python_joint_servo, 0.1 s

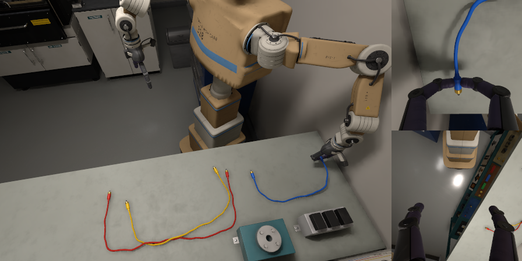R joints 121 -13 -109 60 -84 39 69, 408 -29 330, 0 0 -100, 0 100 0, 126, tips 0 -74 146, 0 74 147. L joints 79 137 -136 92 -39 7 -154, -136 604 42, -2 -5 -100, 94 -33 0, 7, tips 0 13 129, 0 -10 129. Torso joints 652. Base. Camera 561 694 941, -27 -49 -83, -86 52 -3
right.servo_j([2.110, -0.227, -1.902, 1.039, -1.466, 0.679, 1.212])
right.gripper.move(0.126)
right.move_thumb(0.000, -0.074, 0.146)
right.move_index(0.000, 0.074, 0.147)
left.servo_j([1.379, 2.383, -2.368, 1.613, -0.682, 0.127, -2.688])
left.gripper.move(0.007)
left.move_thumb(0.000, 0.013, 0.129)
left.move_index(0.000, -0.010, 0.129)
torso.move(0.652)
base.move(0.000, 0.000, 0.000)

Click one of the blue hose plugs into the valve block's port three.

left.servo_j([1.376, 2.385, -2.353, 1.618, -0.694, 0.127, -2.656])
left.gripper.move(0.000)
left.move_thumb(0.000, 0.000, 0.120)
left.move_index(0.000, 0.009, 0.116)
